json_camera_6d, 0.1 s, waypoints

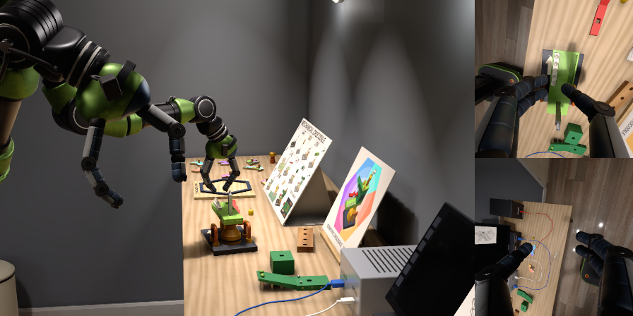R -113 31 785, 36 93 0, -90 35 -26, 66, tips 0 -42 145, 12 41 147, -12 41 147. L -52 80 1815, -7 95 29, 96 -2 27, 20, tips 0 20 146, 12 -18 146, -12 -17 147. Base. Camera 650, -1 -97 -23
{"right": {"position": [-0.113, 0.031, 0.785], "rotation": [0.241, -0.088, -0.967, -0.902, 0.347, -0.257], "gripper": 0.066, "thumb": [0.000, -0.042, 0.145], "index": [0.012, 0.041, 0.147], "middle": [-0.012, 0.041, 0.147]}, "left": {"position": [-0.052, 0.080, 1.815], "rotation": [-0.266, -0.300, 0.916, 0.962, -0.015, 0.274], "gripper": 0.020, "thumb": [0.000, 0.020, 0.146], "index": [0.012, -0.018, 0.146], "middle": [-0.012, -0.017, 0.147]}, "base": [0.000, 0.000, 0.000]}

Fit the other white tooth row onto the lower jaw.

{"right": {"position": [-0.112, 0.031, 0.785], "rotation": [0.241, -0.087, -0.967, -0.902, 0.347, -0.256], "gripper": 0.066, "thumb": [0.000, -0.042, 0.145], "index": [0.012, 0.041, 0.147], "middle": [-0.012, 0.041, 0.147]}, "left": {"position": [-0.052, 0.075, 1.814], "rotation": [-0.266, -0.299, 0.916, 0.961, -0.011, 0.275], "gripper": 0.020, "thumb": [0.000, 0.019, 0.146], "index": [0.012, -0.018, 0.146], "middle": [-0.012, -0.018, 0.147]}, "base": [0.000, 0.000, 0.000]}
